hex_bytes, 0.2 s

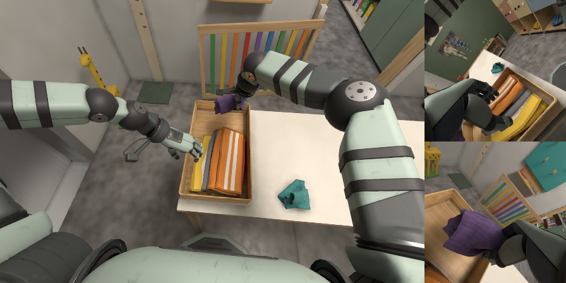R 98 544 502, -2 99 -11, 8 11 99, 6, tips 13 22 105, 22 40 105, 3 41 107, -10 38 103. L -77 511 260, 7 100 1, -99 7 11, 46, tips 13 -10 105, 17 -69 105, 3 -69 105, -10 -69 102. Base. Head 5 58. Camera 687, 0 85 53, 100 0 0

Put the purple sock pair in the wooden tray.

93583986380F7FB802FFF8008008008008008008008008008008008008008008008008008006C5800800800800800800800800800800800800800800800800800
